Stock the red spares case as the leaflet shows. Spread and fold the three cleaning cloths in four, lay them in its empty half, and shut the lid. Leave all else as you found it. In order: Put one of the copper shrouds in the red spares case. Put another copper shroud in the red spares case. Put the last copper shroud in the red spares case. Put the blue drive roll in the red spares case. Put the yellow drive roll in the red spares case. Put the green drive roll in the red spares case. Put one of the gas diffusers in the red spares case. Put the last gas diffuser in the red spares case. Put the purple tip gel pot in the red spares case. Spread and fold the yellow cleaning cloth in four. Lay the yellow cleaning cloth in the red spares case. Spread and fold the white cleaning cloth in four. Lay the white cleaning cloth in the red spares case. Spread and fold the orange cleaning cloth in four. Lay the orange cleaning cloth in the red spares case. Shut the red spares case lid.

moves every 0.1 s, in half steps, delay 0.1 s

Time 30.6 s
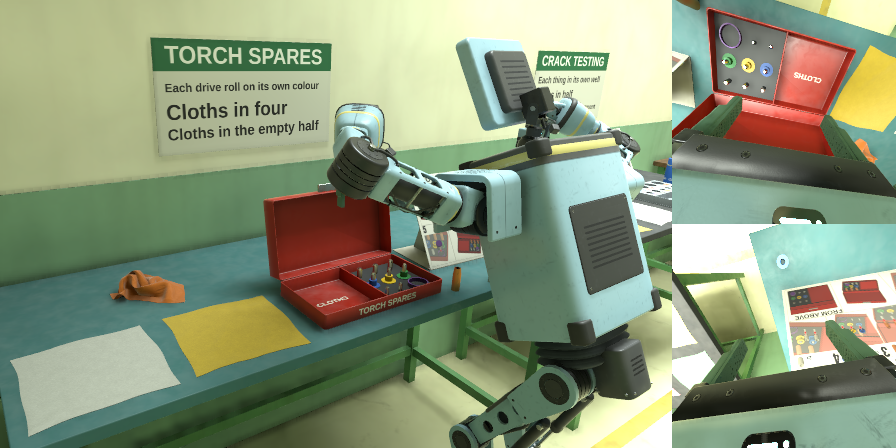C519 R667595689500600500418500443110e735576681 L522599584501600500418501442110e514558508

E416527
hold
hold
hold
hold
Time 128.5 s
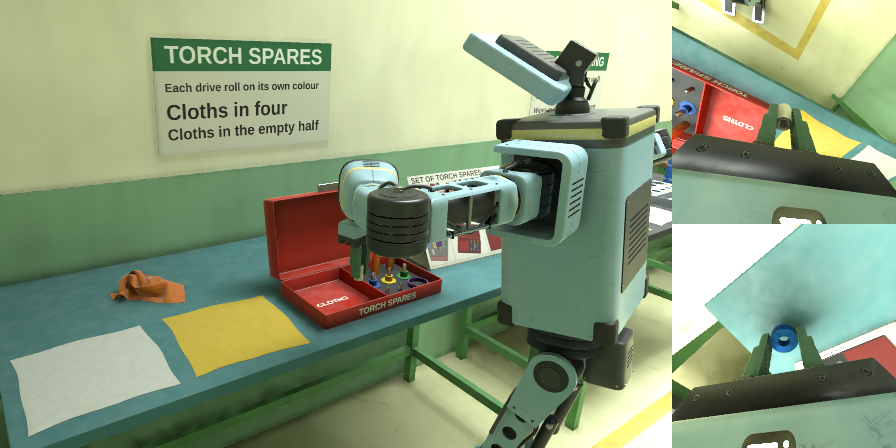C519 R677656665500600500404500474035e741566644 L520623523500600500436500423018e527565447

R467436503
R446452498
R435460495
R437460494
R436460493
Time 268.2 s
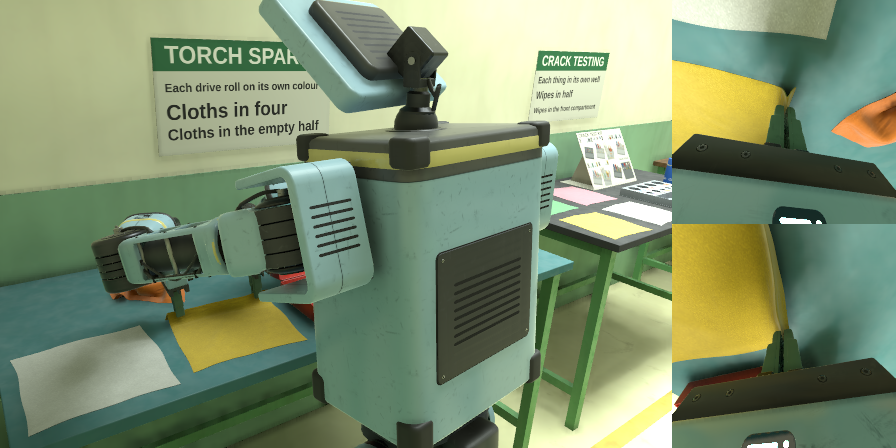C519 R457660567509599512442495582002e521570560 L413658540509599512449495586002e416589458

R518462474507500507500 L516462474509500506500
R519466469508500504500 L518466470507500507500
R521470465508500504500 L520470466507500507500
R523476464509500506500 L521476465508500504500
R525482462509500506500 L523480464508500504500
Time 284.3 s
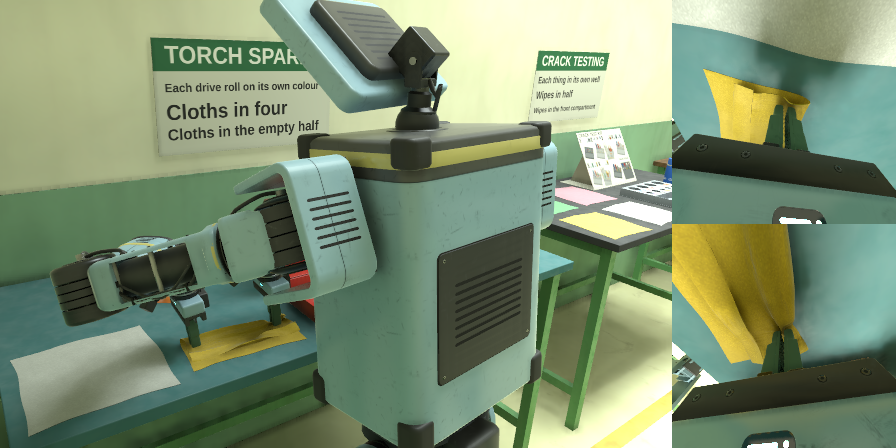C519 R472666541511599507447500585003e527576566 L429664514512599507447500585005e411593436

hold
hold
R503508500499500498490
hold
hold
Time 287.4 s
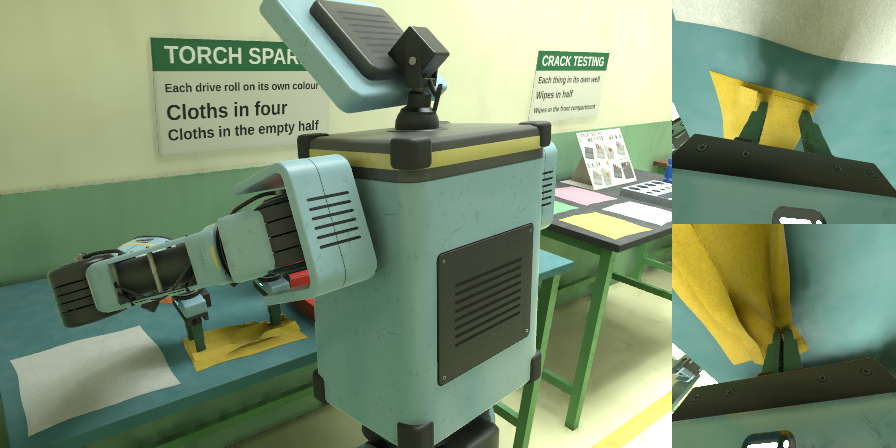C519 R472666541511599508447500585002e527576566 L430664513512599507447500585044e410592435

L500508500
L500508500
hold
L500508500
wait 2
L500508500500500500497
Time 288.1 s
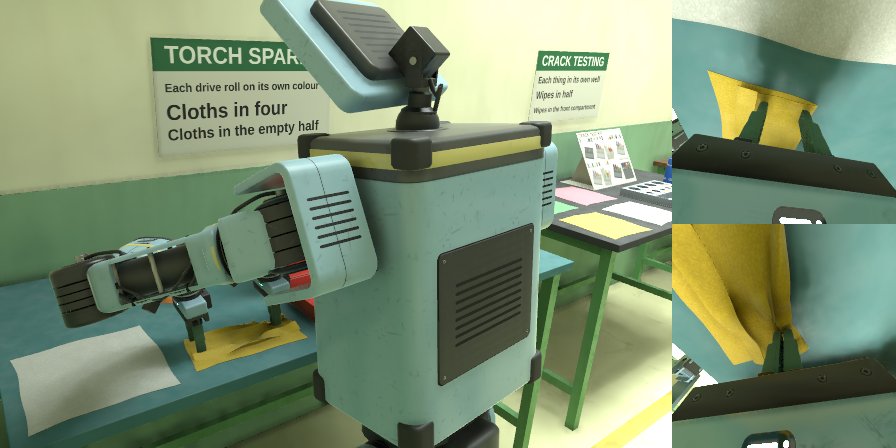C519 R472666541511599508447499585002e527576566 L430664513512599507447500585044e411593436

hold
L500506500500500500497
hold
L499506498500500500497
hold
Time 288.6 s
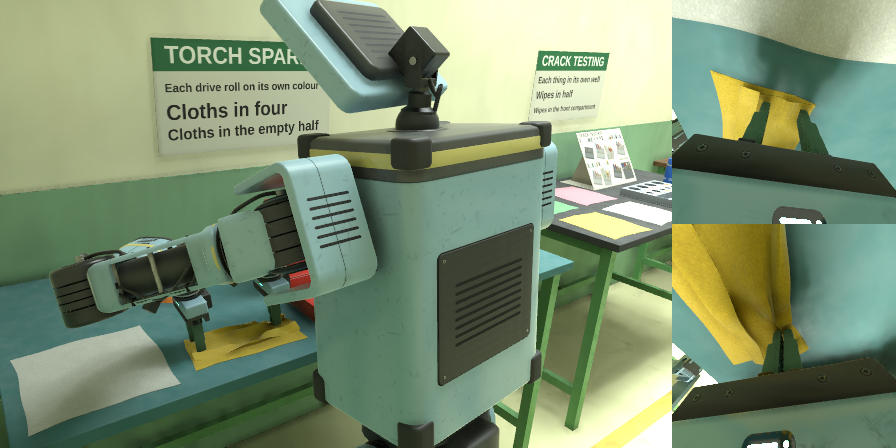C519 R472666541511599508447499585002e527576566 L430664513512599507447500585039e411593436

L499506498500500500497
L499508498
L499508498500500500497
hold
L499506498499500498497
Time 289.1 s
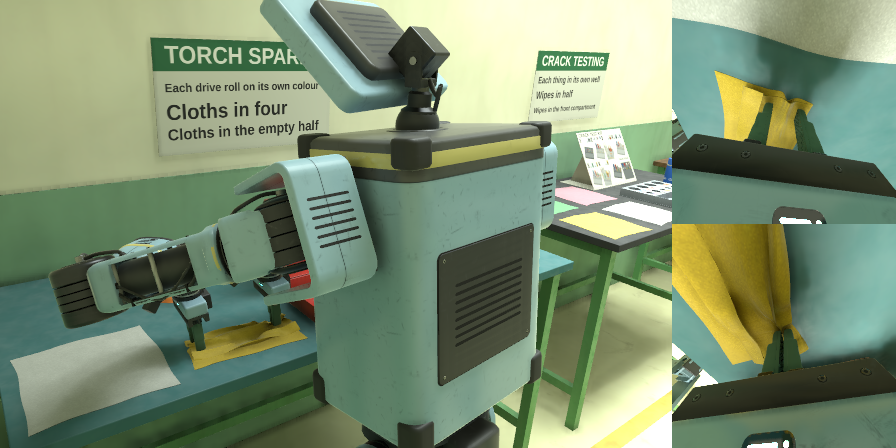C519 R472666541511599508447499585002e527576566 L431664513512599508447500585031e411593435

hold
L500508500500500500497
hold
L499508498500500500497
hold
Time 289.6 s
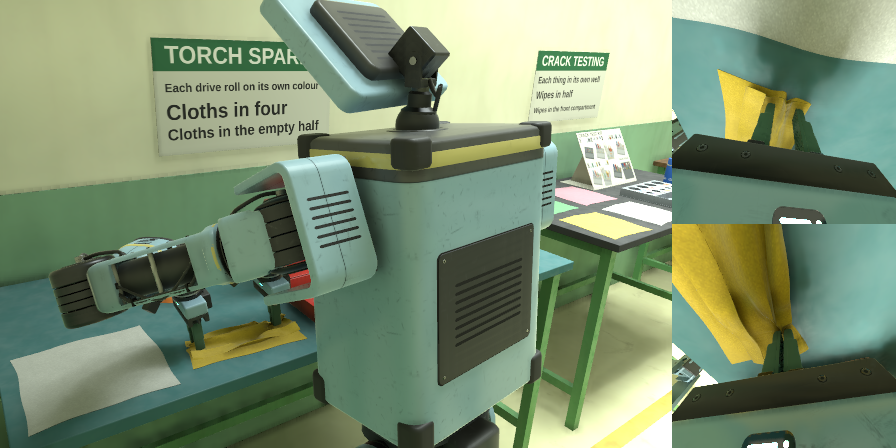C519 R472666541511599508447499585002e527576566 L431664513512599508447500585026e411593435

L499506498500500500497
hold
L499508498500500500497
hold
L499508498497500500497
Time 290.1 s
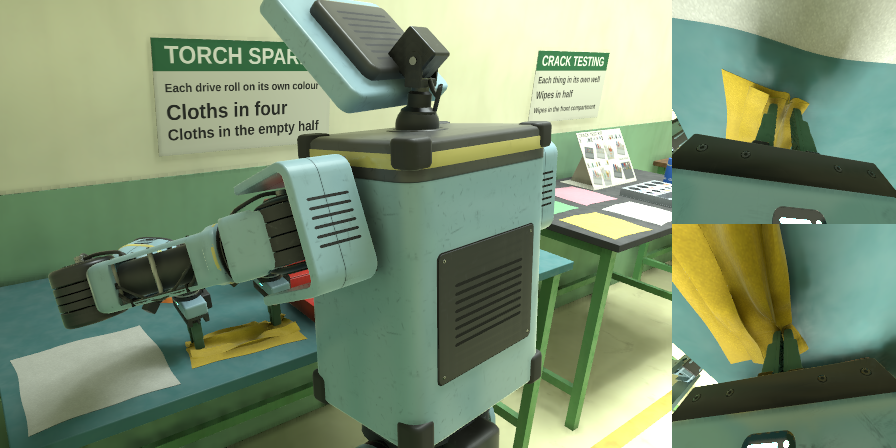C519 R472666541511599508447499585002e527576566 L430664513512599508447500585019e410593435

hold
L499508498500500500497
hold
L499508498500500500497
hold
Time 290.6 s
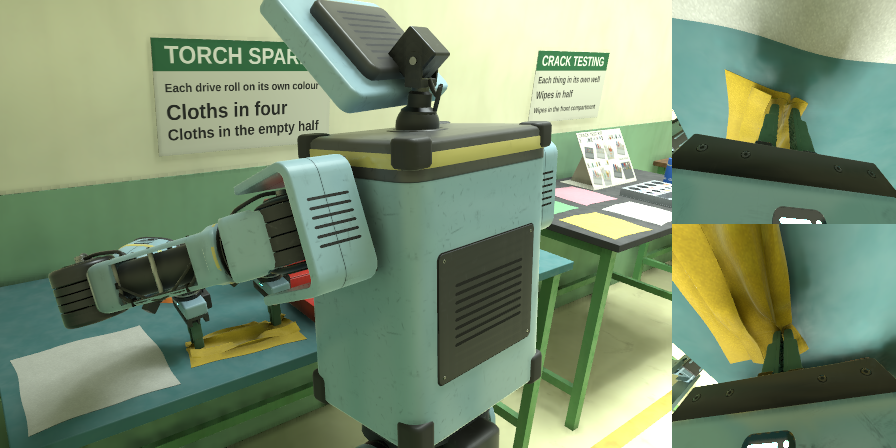C519 R472666541511599508447499585002e527576566 L430664513512599508447500585015e411593435

L499508498500500500497
hold
L499508498498500501497
hold
L500506500499500498500
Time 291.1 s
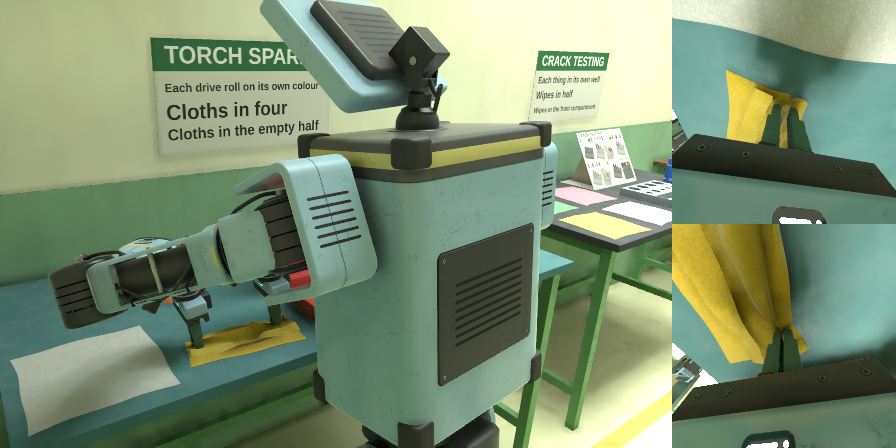C519 R472666541511599508447499585002e527576566 L430664513512599508447500585010e410593435

hold
L499508498500500500497
hold
L500508497500500500497
hold
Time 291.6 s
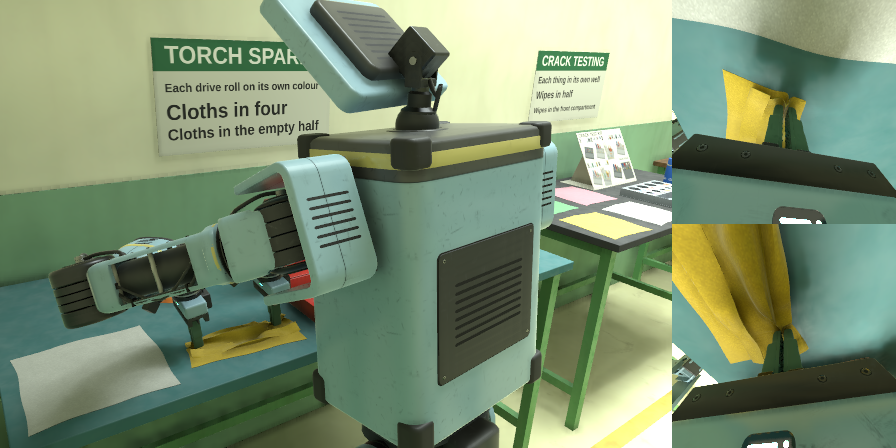C519 R472666541511599508447499585002e527576566 L430664513512599508447500585006e411593435

hold
hold
hold
L500508497497500500507
hold
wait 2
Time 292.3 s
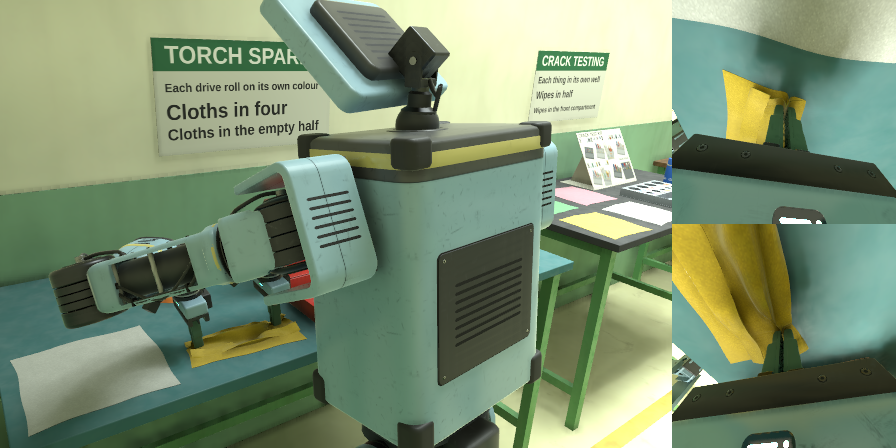C519 R472666541511599508447499585002e527576566 L430664513512599508447500585004e411593435

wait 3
R503492498499500498504 L500494497499500498504
R505476496 L501478494
R504464495 L502466496
R504462492 L505464494
R508466487 L507470490
R511468485499502498500 L508470487
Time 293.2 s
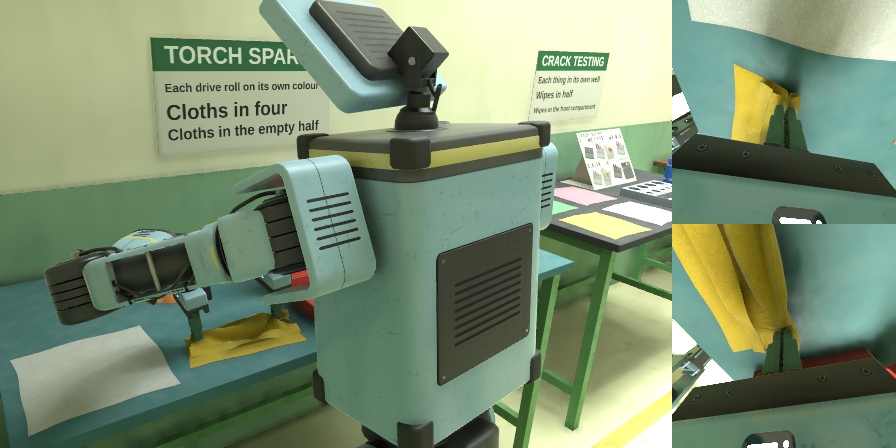C519 R472660540512599507447500585002e528572568 L431659513512599507447500585004e409591434

R513470483 L509470486
R513470483 L509472486
R515474479 L513476483
R517476475 L515480479
R518480474 L515482479
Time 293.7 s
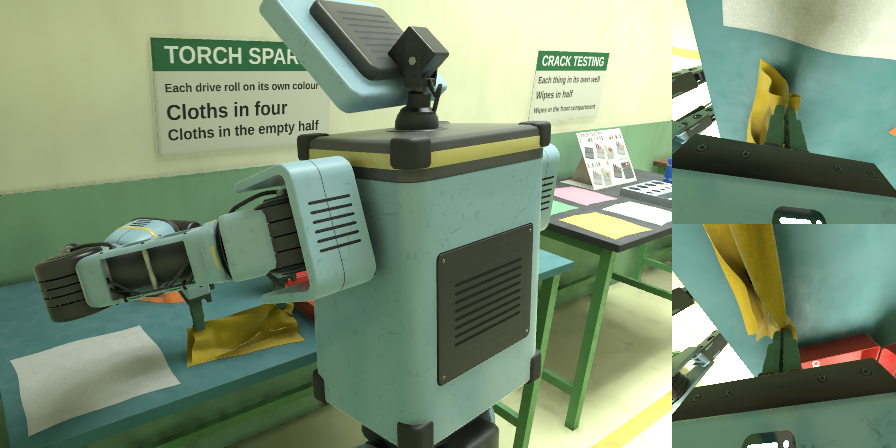C519 R476650535512599507447500585002e529566569 L434650508512599507447500585004e408587430

R518482474 L515482479
R518486474 L516486478
R519490472 L515492477
R521494470 L517496475500498500500
R520496473 L516496478
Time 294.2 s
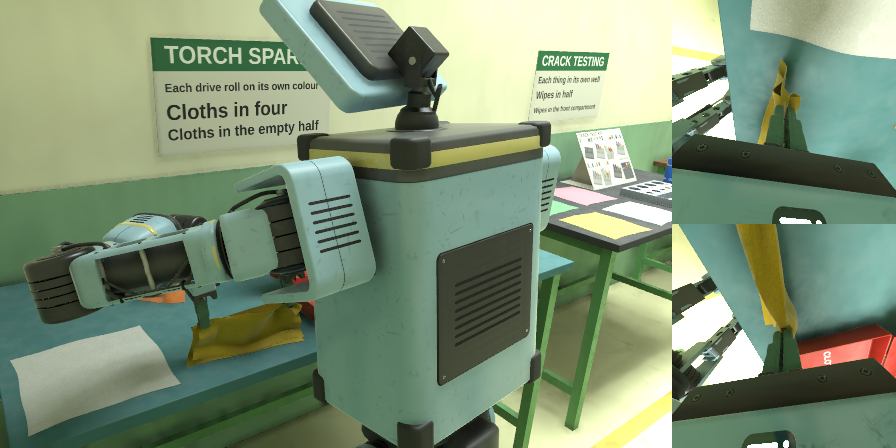C519 R481646528512599507447500585002e530563570 L438646502512599507447501585004e407586426

R513498483 L509496486500500500500
hold
hold
hold
hold
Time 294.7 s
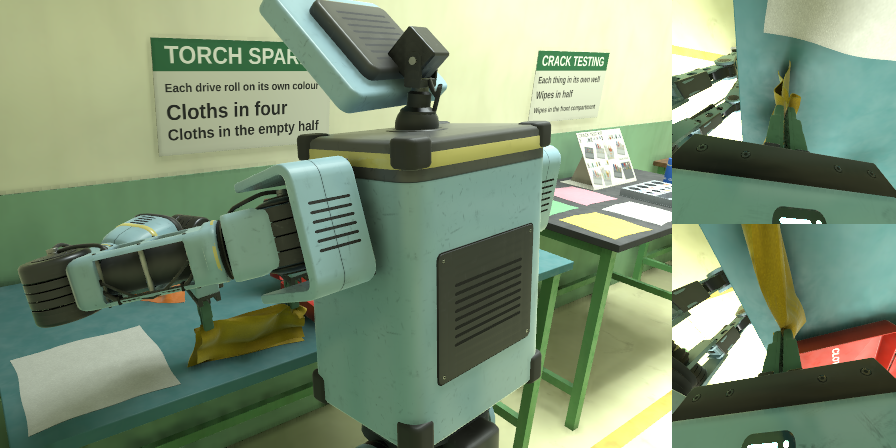C519 R483645525512599507447500585002e530563570 L440645499512599507447500585004e407585423

hold
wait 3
R492512516 L494516509
R482522530502498499500 L487528519
R479526535 L483528525500502500500
R478522531 L480520527
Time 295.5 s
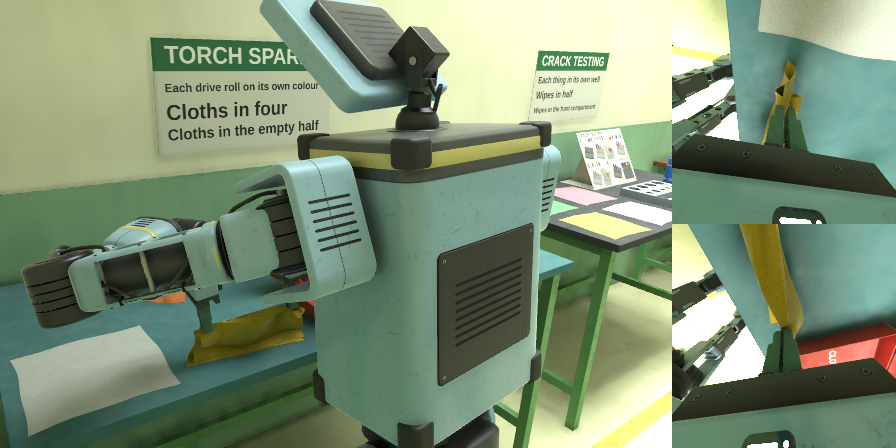C519 R482647528513599507447501585002e530564570 L439648501512599507447501585004e408587425

R478518528 L482516526e501500522
R480520527 L482518526
R481522528 L483518525
R483524527 L485522523
R482524526 L483522525
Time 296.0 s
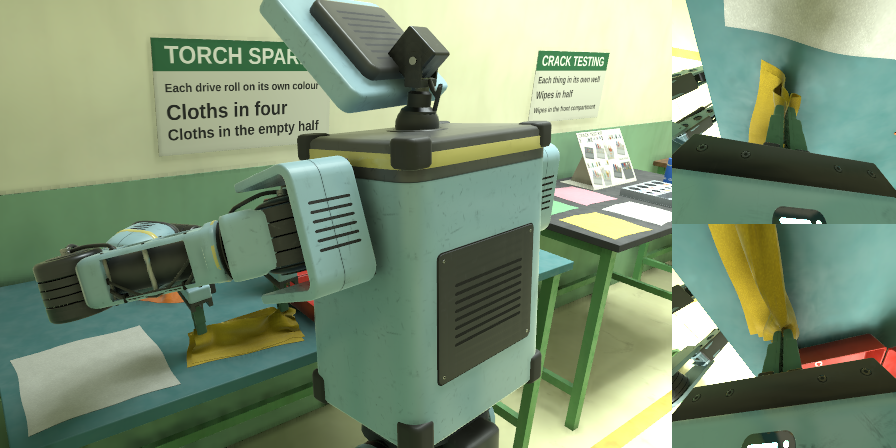C519 R476653536513599507447501585002e529568569 L434653508512599507447500585004e408588431

R482526526 L484524522
R482530526 L484526522
R483534525 L485530521
R491536514500500503500 L492532513
R497530502 L498528501
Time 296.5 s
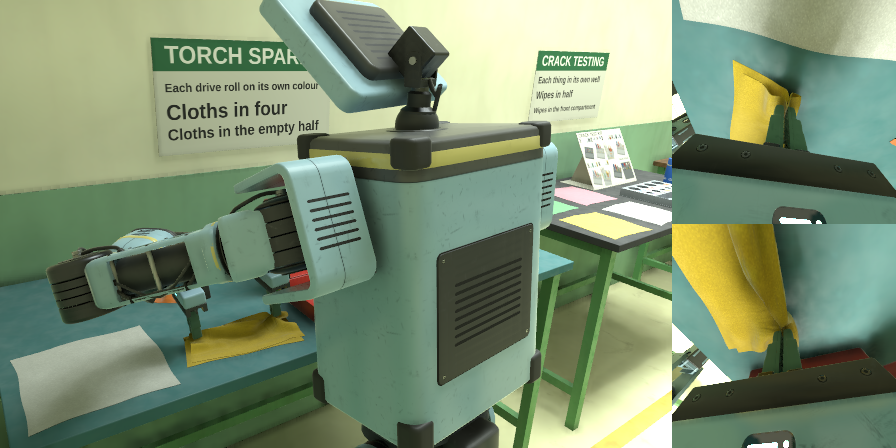C519 R471661543513599507447501585002e528574567 L429660515512599507447500585004e410591436

R502518499 L500516497
R499506498
R500502500 L500502500
hold
hold
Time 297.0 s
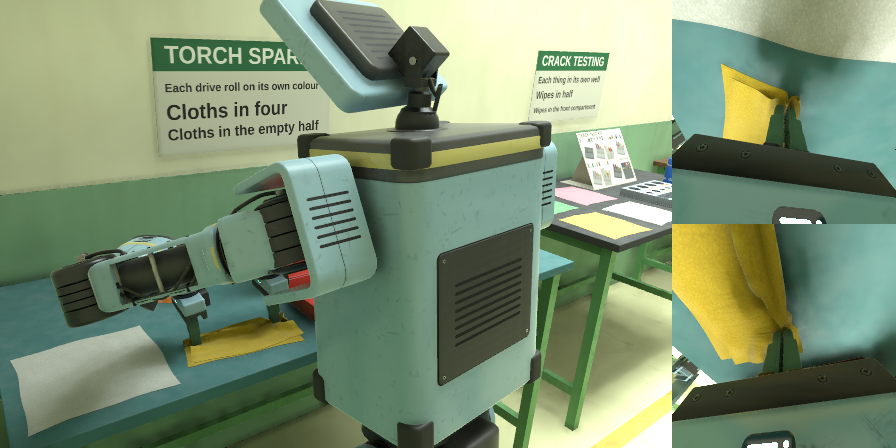C519 R471665543512599507447500585002e528576566 L429664515512599508447500585004e411593437

hold
hold
R500502500
L500502500
R500502500 L500504500
R500502500
hold
hold
R500502500500500500532 L500504500500500500540
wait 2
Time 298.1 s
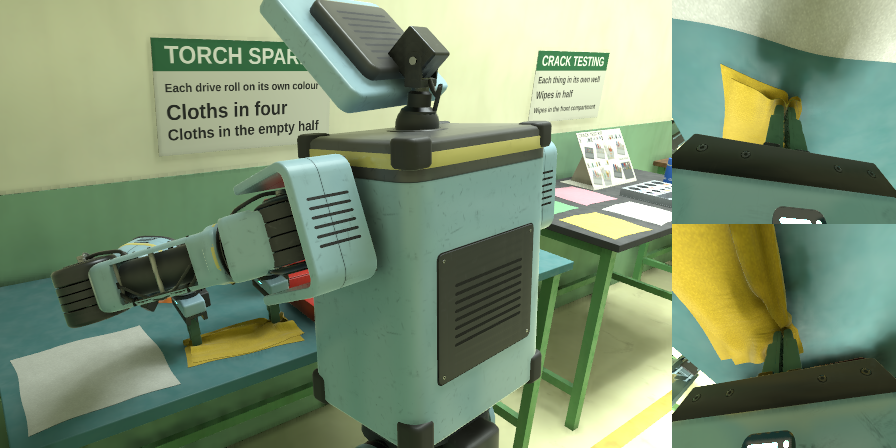C519 R471665543512599507447500585002e528577566 L429664515512599508447500585004e411593437

L500502500
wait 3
R500502500
L500504500
hold
R500502500
hold
hold
R498502504 L500504500
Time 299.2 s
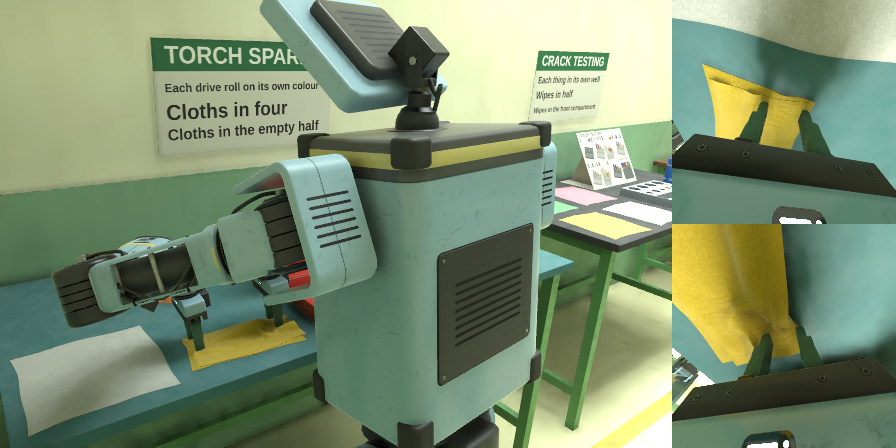C519 R471666543511599507447500585033e528577566 L429664515512599508447500585043e411593437

R497504510 L497504502
R495502514 L494504505
R492502516 L490504507
R492504516502500499500 L491504509
R492502516 L493502507
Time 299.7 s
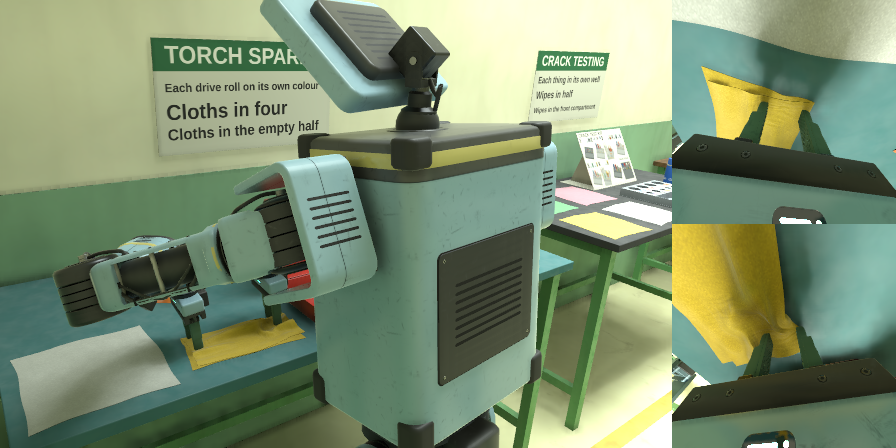C519 R470666545512599507447500585034e528577566 L428664516512599508447500585044e411593437

R495502514 L494502505
hold
hold
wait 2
R500484503 L498484501
R500462500 L499462498
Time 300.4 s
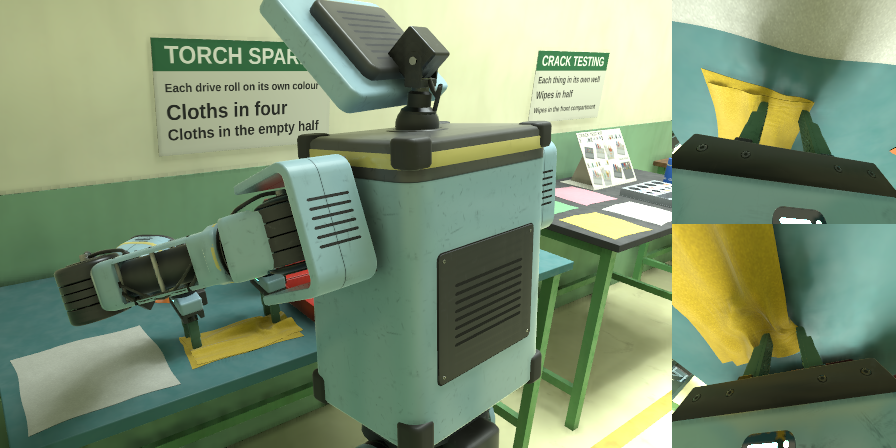C519 R469666547512599507447500585034e527577566 L427664517512599508447500585044e411593438

R504444492 L496442488
R511440485 L497440475
R509460489 L497460482
L500488493
hold
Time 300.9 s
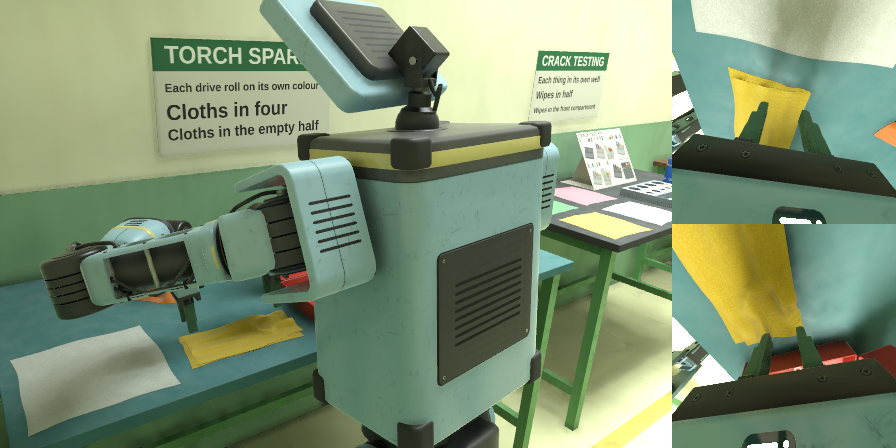C519 R470653546512599508447499585034e529569569 L426652514512599508447499585044e409588434

hold
hold
hold
R499500498
R499500498
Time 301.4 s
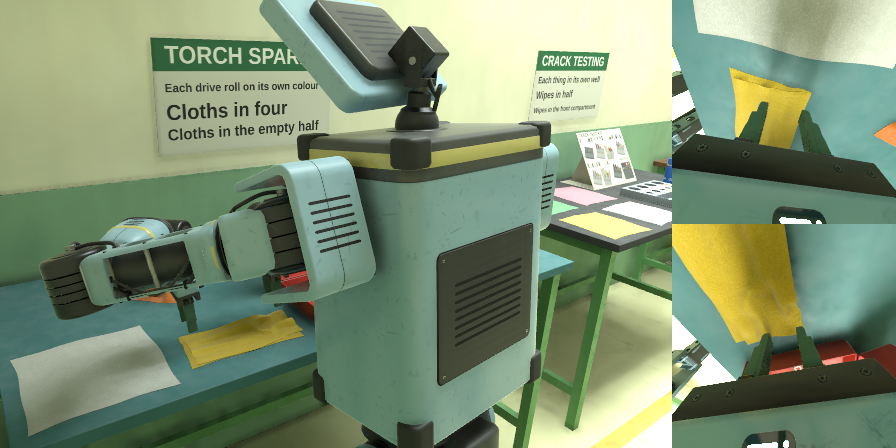C519 R470653546512599508447500585034e529570569 L426652514512599508447500585044e409588434

hold
hold
R503500490500486500510 L502500506500512500500
R504500482500472500500 L504500512499526498500
R505500479500468500500 L503500515499530498500
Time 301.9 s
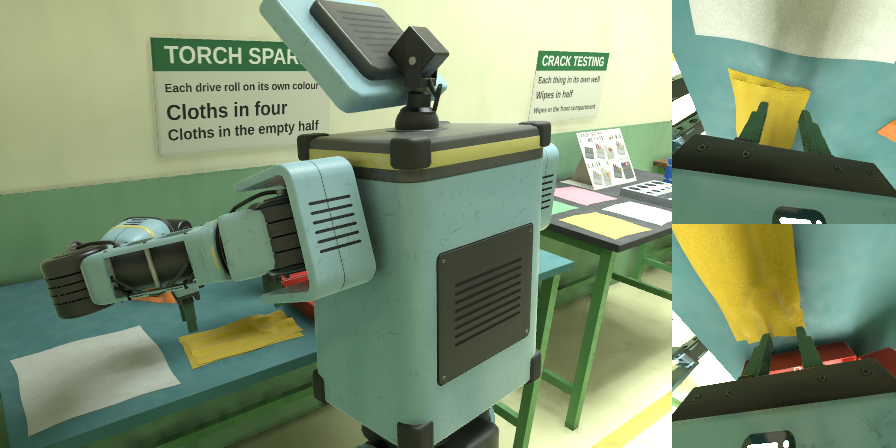C519 R470653544511599509441500581040e529569569 L427652514512599507453500588044e409588434

R505500479502468499500 L503500515499530498500
R505500479502468499500 L505500514500530500500
R505500479502466499500 L504500512500532500500
R505500479500466500500 L504500512499532498500
R504500478500468500500 L502500513499530498500
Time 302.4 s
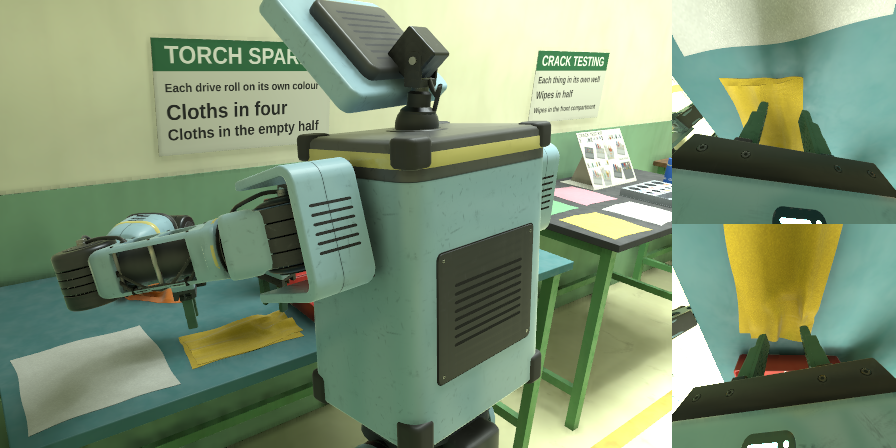C519 R472653538509599513419500559044e528568568 L428652518515599502480501598044e410588440

R505500479502468499500 L503500515500530497500
R504500478502468499500 L502500513500530497500
R504500478500468500500 L502500513500530500500
R505500479500468500500 L503500515500530500500
R505500479502468499500 L503500515500530500500
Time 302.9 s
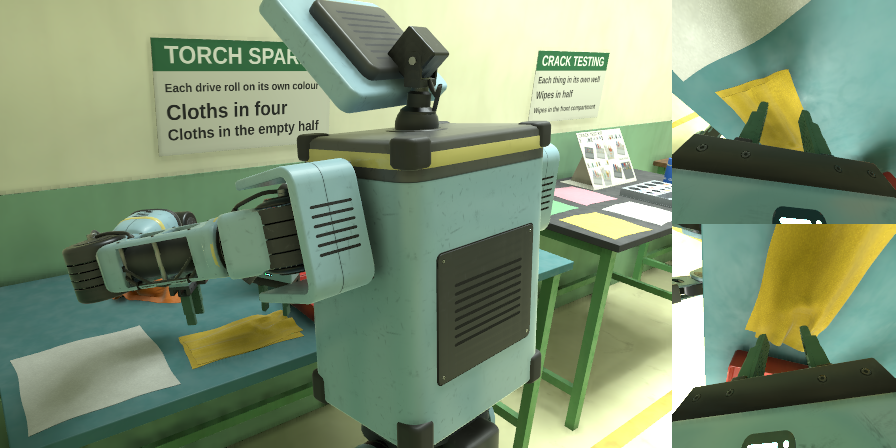C519 R473653533505599515405500532044e526567567 L428652522516599498509501600044e411588446

R505500479502468499500 L504500512499530498500
R504500478500468500500 L502500513499530498500
R504500478500468500500 L503500515500530500500
R506500478502466499500 L502498513500530500500
R505498479503466500500 L504500512499530498500
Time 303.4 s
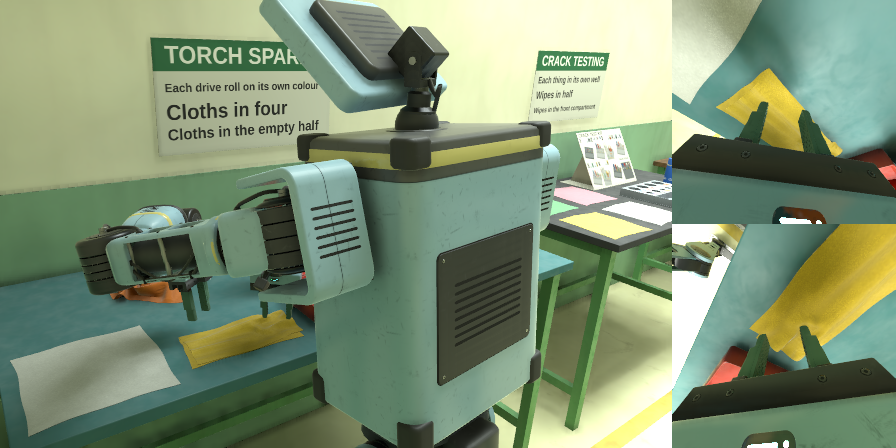C519 R474653527500599516400500501044e525566565 L429652526515599493537501593044e413588453

R504498478501468502500e493488493 L508502514500532497500
R501502477500468500500 L515504517502532499500
R485508479500468500500 L528510519500530500500
R468516479500468500500 L544516523500530500500
R462520481500466500500 L551520522500530500500
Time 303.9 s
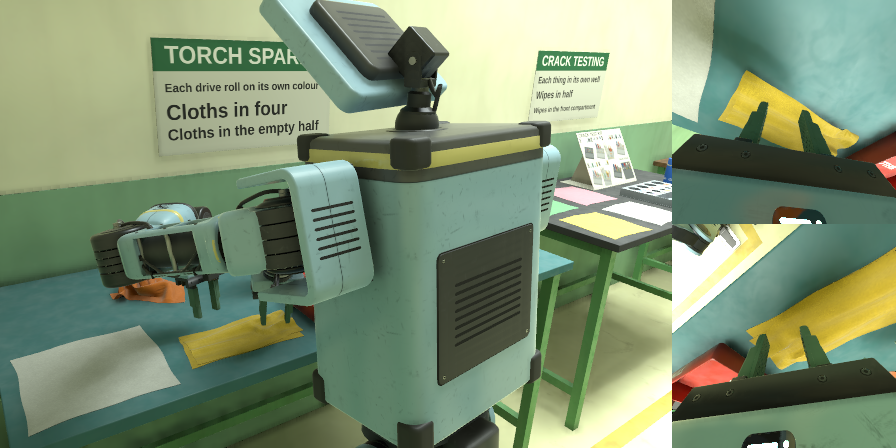C519 R473653521495599516404499474044e523565563 L432653530514598489560500580044e416588460

R460520479500466500500 L551520522500530500500
R460520479500466500500 L551520522500532500500
R463520480500468500500 L548518522500530500500
R476512488500480500500 L529510513500518500500
L511504505
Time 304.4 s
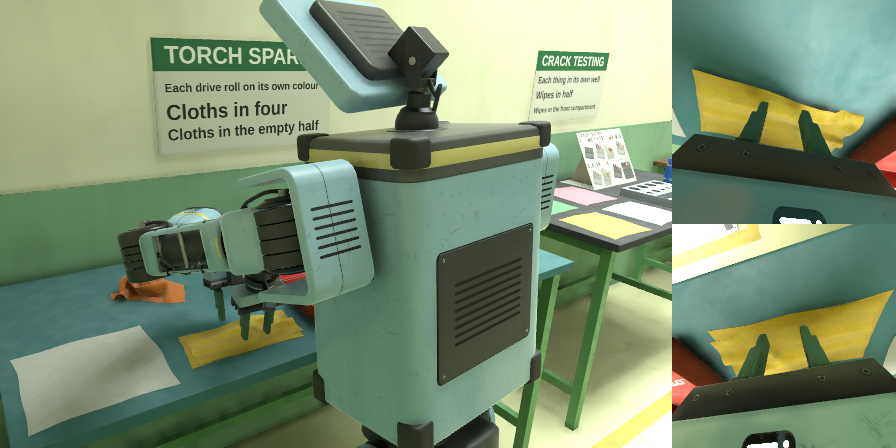C519 R462659516490599514418500443044e517569556 L447658536510598485581500558044e423591470

hold
hold
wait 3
R501500502
hold
hold
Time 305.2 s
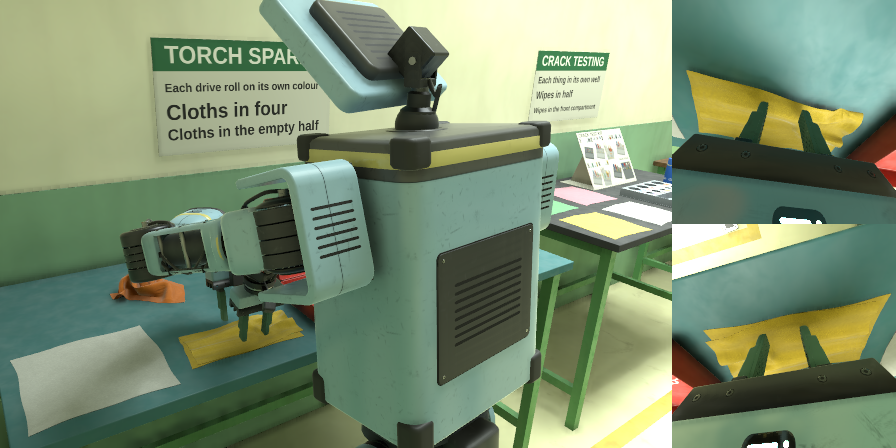C519 R462659516490599514418500443044e517570555 L447659536510598485582500558044e423591471

hold
R496510498 L500508497
R492520496 L499518496
R492524496501500502500 L500524493
R493522497 L498522494
R495514496 L499514496
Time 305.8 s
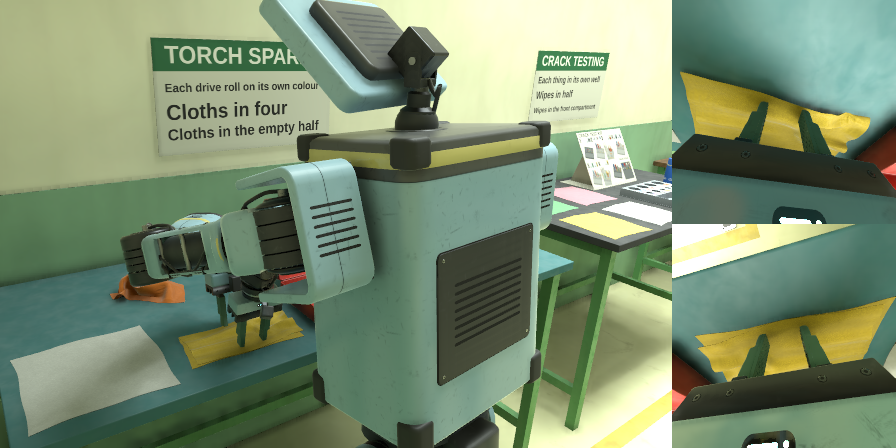C519 R460663515490598514418500443044e516572554 L447662535510598486582500558044e423592470

hold
hold
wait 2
R501502502 L500502500
R501504502 L502506499
R500506500 L502508499
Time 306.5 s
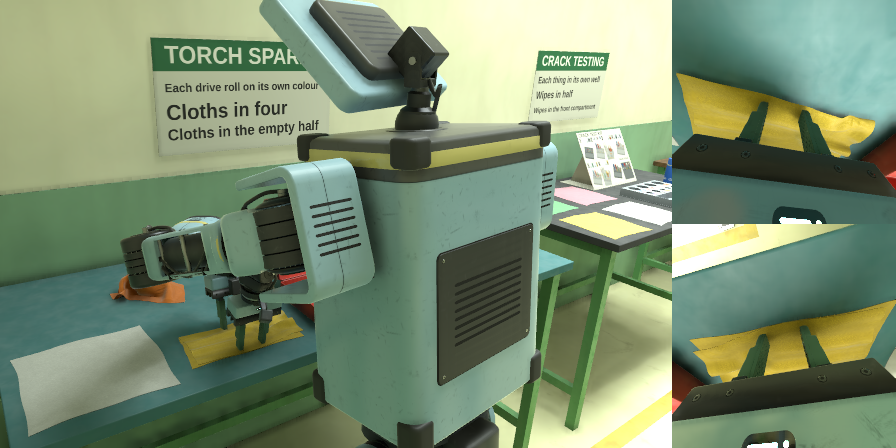C519 R460665515489598514418500443044e516573553 L447664535510598486582500558044e424593470

R498506501 L502508499
R498508501 L500508500
hold
hold
hold
R500506500500500500497 L499508498500502500497
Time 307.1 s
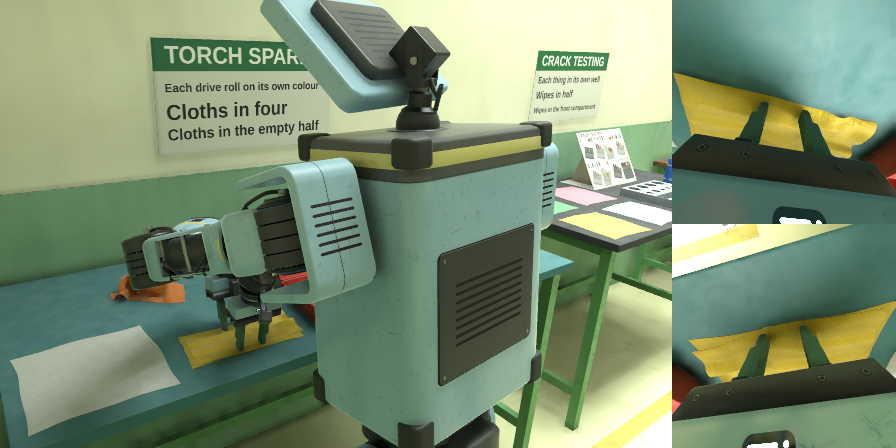C519 R460665515490598515418500443044e515574552 L447664535510598486582500558044e424594470

L499506498
R500506500500500500497
R500504500 L500504500500500500497
R498504501498500501497
L499504498498498501497
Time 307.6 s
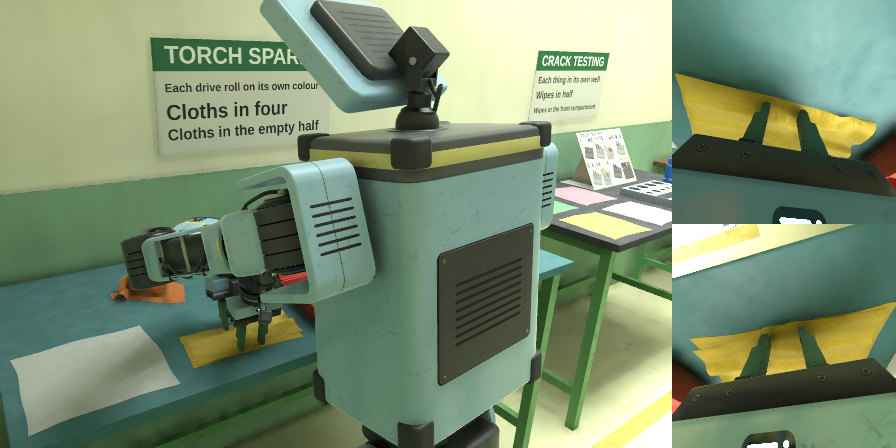C519 R460665515490598515418500443037e515574552 L447664535510599486582499557038e424594469

R501504502500500500497
L500506500500500500497
R500504500500500500497
R498506501 L499506498500500500497
R498506501500500500497
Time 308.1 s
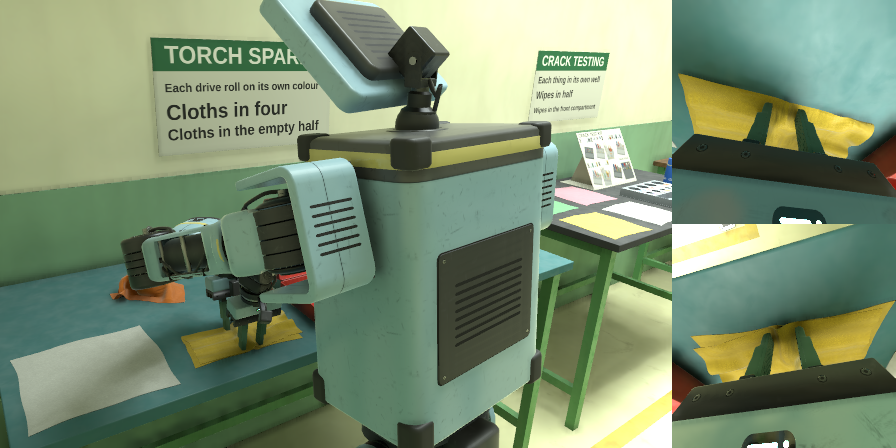C519 R460665515490598514418500443031e515574552 L447664535510599486582500558030e424594469

L499506498500500500497
R500506500500500500497
L499508498499500498497
R500504500500500500497
R500506500 L500506500500500500497
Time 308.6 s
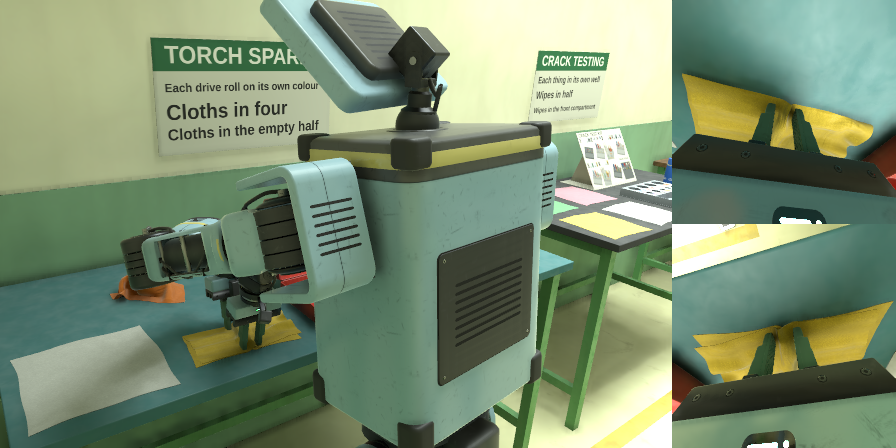C519 R460665515490598515418500443023e515574552 L447664535510598486582500558025e424594469

R500506500500500500497
L499506498500500500497
R501506502500500500497
L500506500500500500497
R500506500500500500497
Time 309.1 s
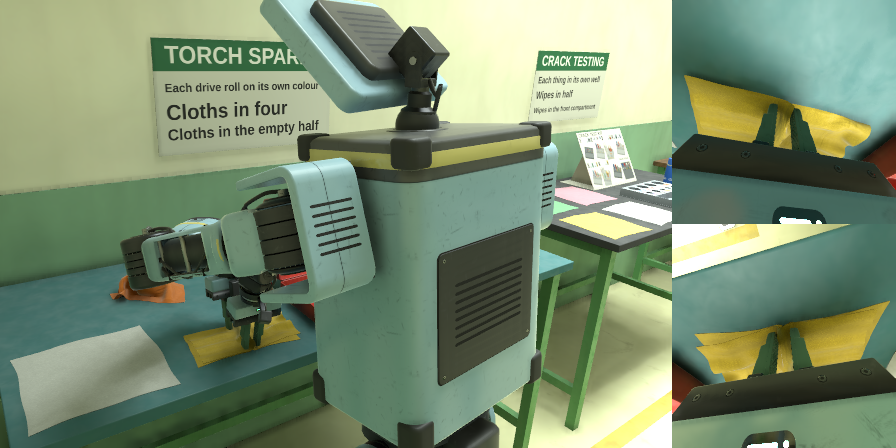C519 R460665515490598515418500443018e515574552 L447664534510599486582500558017e424594469

L500506500500500500497
R500506500500500500497
L499508498499500498497
R500506500500498500497
L500506500500500500497
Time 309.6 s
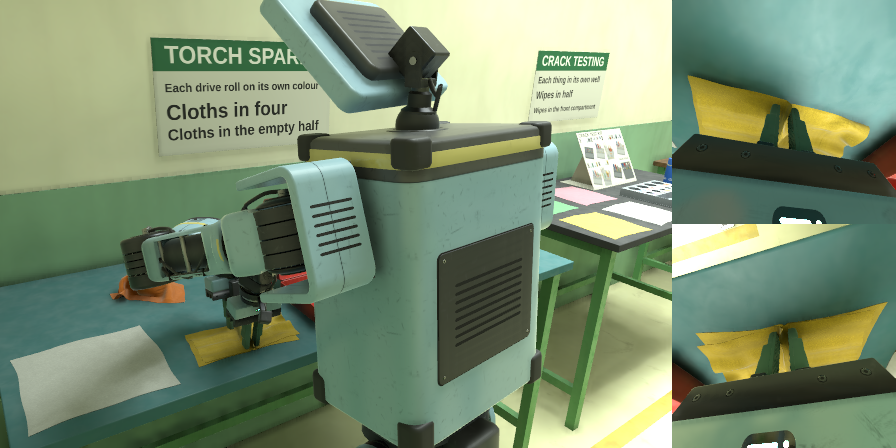C519 R460665515490598515418500443013e515574552 L447664535510599486582500558013e424594469

R501506502499500498497
hold
R501506502500500500497
hold
hold
